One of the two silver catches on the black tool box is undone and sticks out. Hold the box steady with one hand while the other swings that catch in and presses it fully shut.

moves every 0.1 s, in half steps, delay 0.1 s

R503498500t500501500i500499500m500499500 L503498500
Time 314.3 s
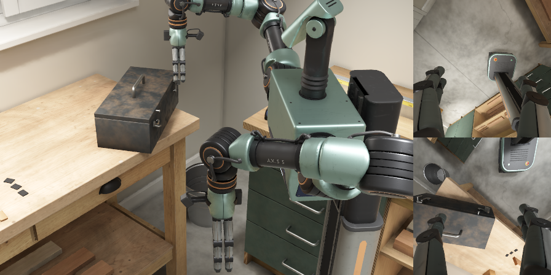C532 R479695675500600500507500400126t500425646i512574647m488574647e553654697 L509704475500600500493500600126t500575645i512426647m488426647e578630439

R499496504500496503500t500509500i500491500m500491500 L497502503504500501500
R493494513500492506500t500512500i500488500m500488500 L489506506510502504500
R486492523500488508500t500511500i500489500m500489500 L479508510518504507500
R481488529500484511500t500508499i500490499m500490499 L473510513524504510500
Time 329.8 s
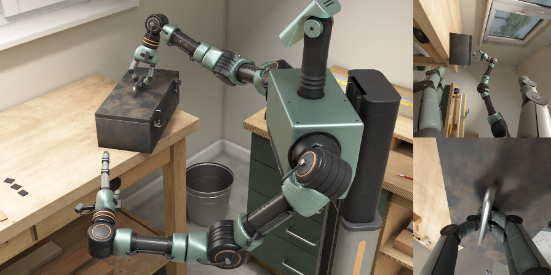C532 R440729715469593482595531498000t500498643i512501644m488502645e524701690 L434732571496486599495401486126t500575645i512426647m488426647e517740511

R506464497t500523485i500483491m500482490
R504458493i500482490m500480488
R503458483
R500456472
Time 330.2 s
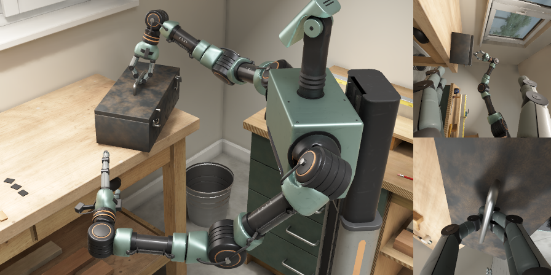C532 R439725715468593483595532498000t500500643i512502645m488504646e523700689 L434732571496486599495401486126t500575645i512426647m488426647e517740511

R492466462m500479488
R490478456
R485486449
R482486444
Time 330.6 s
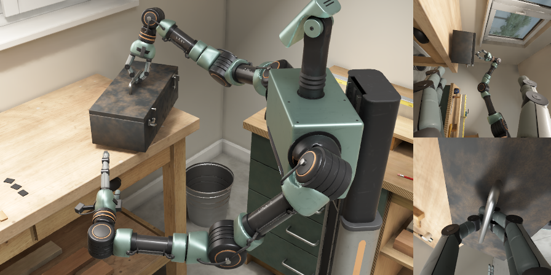C532 R436722708468593483595532498000t500500643i512503645m488504646e521701688 L434732570496486599495401486126t500575645i512426647m488426647e517740511

R478486437499498499500
R474486430
R471486421
R471486418m500478487
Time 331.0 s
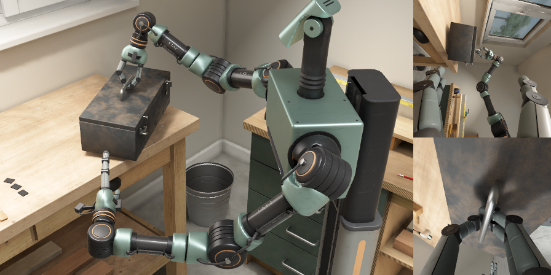C532 R430722695469593482595531499000t500500643i512502645m488504646e515705683 L434732571496486599495401486126t500575645i512426647m488426647e517740511

R469486417
R471486418
R468486416
R468486418
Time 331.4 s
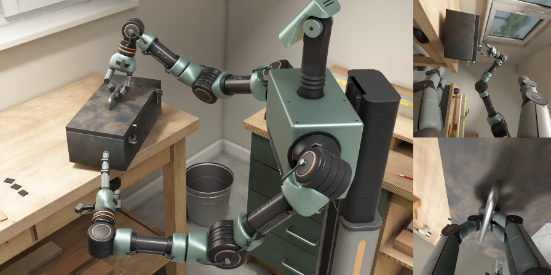C532 R422722678469593482595531499000t500500643i512503645m488504646e507709673 L434732571496486599495401486126t500575645i512426647m488426647e517740511

R469486417
R469486417
R469486417
R469486417
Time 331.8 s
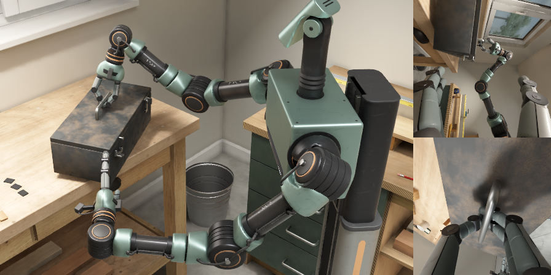C532 R413722659469593482595531499000t500500643i512502645m488504646e496712658 L434732571496486599495401486126t500575645i512426647m488426647e517741511

R468486418i500483491
R468486418
R469486423
R474486430
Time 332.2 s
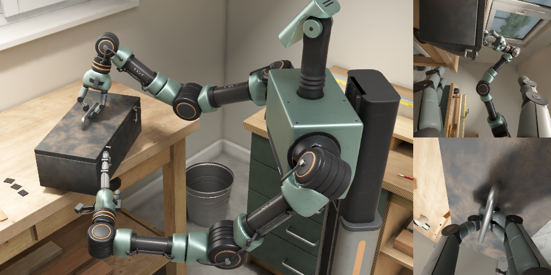C532 R404722642469593482595531499000t500500643i512503645m488504646e489711645 L434732570496486599495401486126t500575645i512426647m488426647e517741511

R478484437499498501500
R482486444
R487488453
R491490461
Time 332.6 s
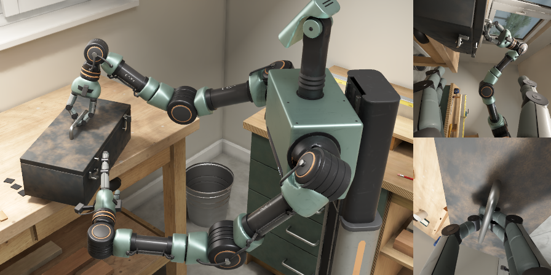C532 R399722630469593481595531500000t500500643i512503645m488504646e486709636 L434732570496486599495401486126t500575645i512426647m488426647e517741511

R493494470
R495498476
R501506487
R506508494
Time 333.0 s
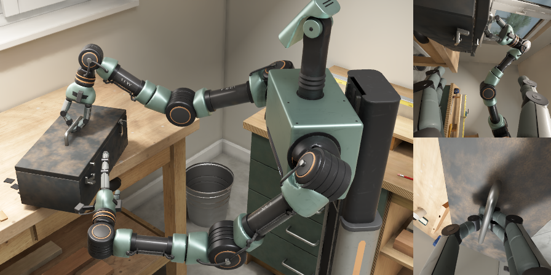C532 R397725626469593481595532500000t500500643i512503645m488504646e485709632 L434732570496486599495401486126t500575645i512426647m488426647e517741511

R507510498
R507506498
R507508498
R508510497
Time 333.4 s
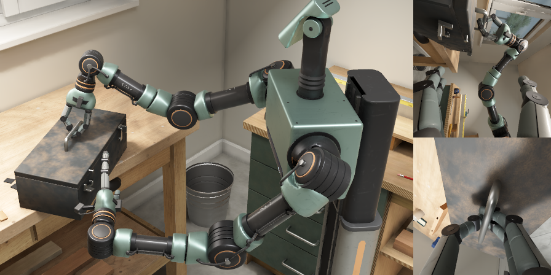C532 R396728626468593481595532500000t500500643i512502645m488503646e486711632 L434732570496486599495401486126t500575645i512426647m488426647e517741511

R508510497501500499500m500480489
Ri500482490
hold
hold
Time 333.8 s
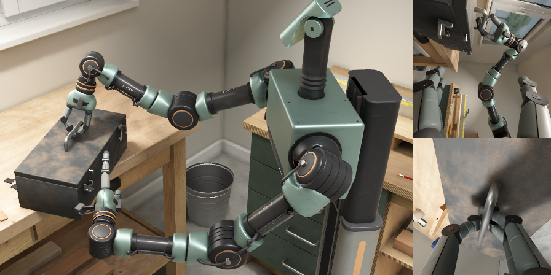C532 R396729626468593482595532500000t500500643i512502645m488501645e486711632 L434732570496486599495401486126t500575645i512426647m488426647e517740511

R503510500
R500516503
R499520504
R497530503
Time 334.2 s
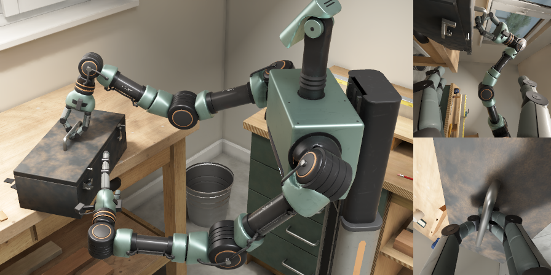C532 R395731626468593482595532500000t500500643i512501645m488501645e486711632 L434731570496486599495401486126t500575645i512426647m488426647e517740511

R500538500
R507532498
R508540500
R506546500
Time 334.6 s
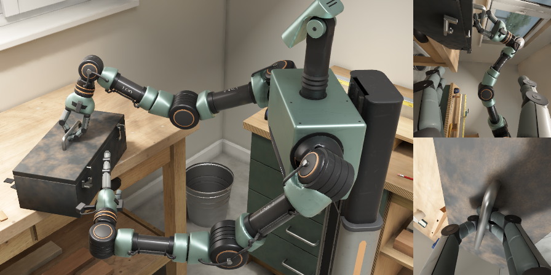C532 R394732627466592482594534500000t500500642i512499643m488501645e486711633 L435731570496486599495401486126t500575645i512426647m488426647e517740511

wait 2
R506546500
hold
L496500501
L489504503
